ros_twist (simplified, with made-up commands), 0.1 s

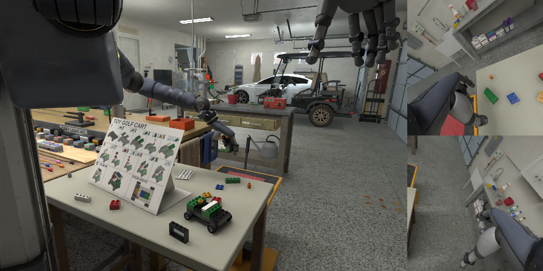R 442 -315 485, 0 0 -100, 100 0 0, 96, tips 15 -12 123, 21 106 124, 4 106 125, -13 107 122, -28 104 102. L 557 258 136, -1 -1 -100, -83 55 0, 51, tips 15 -1 124, 15 -92 125, 6 -44 75, -10 -40 66, -22 -39 60. Base. Camera 83 -595 458, 39 89 -25, 92 -40 1

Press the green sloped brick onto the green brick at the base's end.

right_twist: {linear: {x: 0.000, y: 0.000, z: 0.000}, angular: {x: 0.00, y: 0.00, z: 0.00}}
right_gripper: {position: 0.096}
right_thumb: {thumb_x: 0.000, thumb_y: 0.000, thumb_z: 0.000}
right_index: {index_x: 0.000, index_y: 0.000, index_z: 0.000}
right_middle: {middle_x: 0.000, middle_y: 0.000, middle_z: 0.000}
right_ring: {ring_x: 0.000, ring_y: 0.000, ring_z: 0.000}
right_little: {little_x: 0.000, little_y: 0.000, little_z: 0.000}
left_twist: {linear: {x: 0.011, y: 0.004, z: -0.001}, angular: {x: -0.03, y: -0.01, z: 0.11}}
left_gripper: {position: 0.051}
left_thumb: {thumb_x: 0.000, thumb_y: 0.000, thumb_z: 0.000}
left_index: {index_x: 0.000, index_y: 0.000, index_z: 0.000}
left_middle: {middle_x: 0.000, middle_y: 0.000, middle_z: 0.000}
left_ring: {ring_x: 0.000, ring_y: 0.000, ring_z: 0.000}
left_little: {little_x: 0.000, little_y: 0.000, little_z: 0.000}
cmd_vel: {linear: {x: 0.000, y: 0.000}, angular: {z: 0.00}}
